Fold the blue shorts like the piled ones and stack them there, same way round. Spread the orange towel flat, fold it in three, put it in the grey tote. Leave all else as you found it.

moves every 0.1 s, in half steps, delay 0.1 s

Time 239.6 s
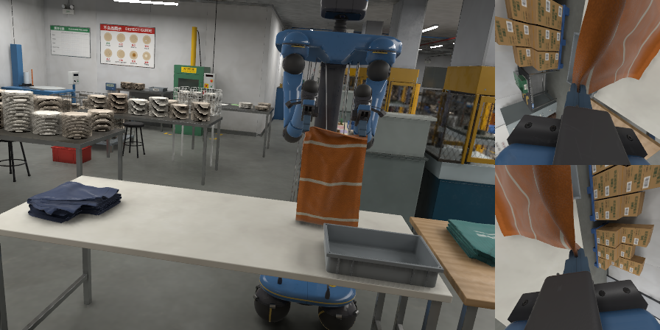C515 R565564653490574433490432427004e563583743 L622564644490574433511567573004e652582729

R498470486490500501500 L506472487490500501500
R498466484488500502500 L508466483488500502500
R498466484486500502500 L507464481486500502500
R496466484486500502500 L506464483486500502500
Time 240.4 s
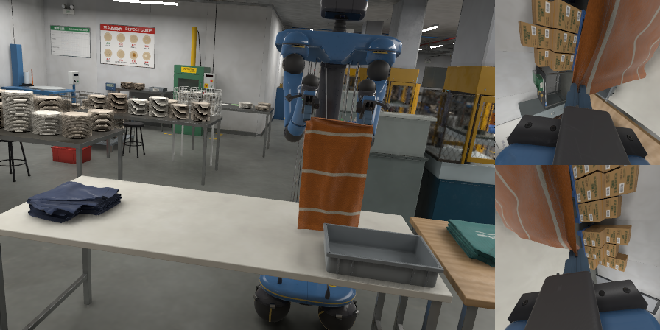C515 R564552647489562423492422438004e564581738 L625552638488562423509578562004e651581725

L504496497
hold
hold
hold
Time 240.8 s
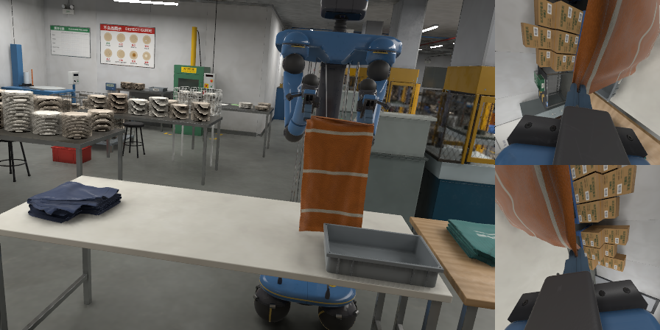C515 R564551647489561422492421439004e564580738 L625551638488562422509579561004e651580725

hold
hold
hold
B500496500
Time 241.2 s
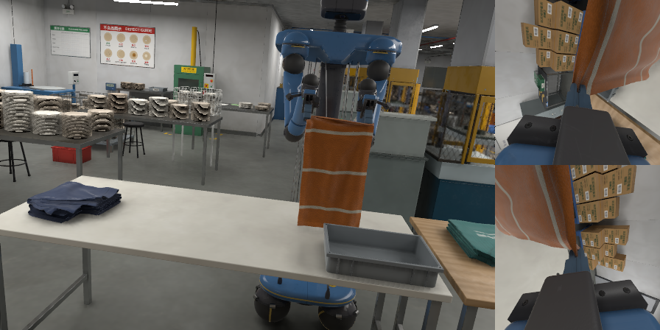C515 R564551647489561422492421439004e564580738 L625551638488562422509579561004e651580725

B500488500
B500476500
L492498501500498498500 B500464500
B499455500
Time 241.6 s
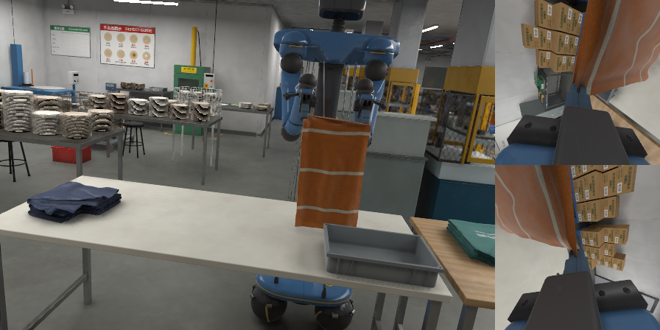C515 R559551647488561422492421439004e559580738 L620551638487562422508579561004e646580725

B499451500
B500449500
L502500502 B500450500
B499455501
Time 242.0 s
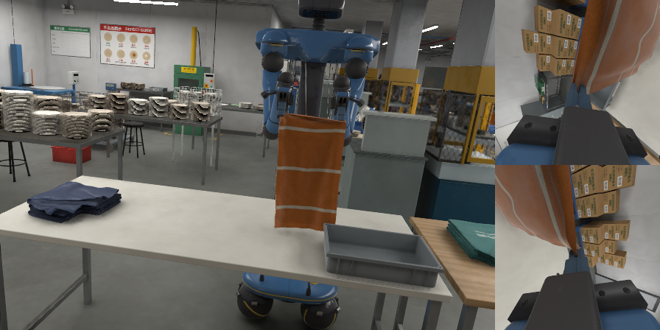C515 R534551651489561422491421439004e538580742 L595551642488562422509579561004e625580728

B499463501
B500472500
B500482500
hold
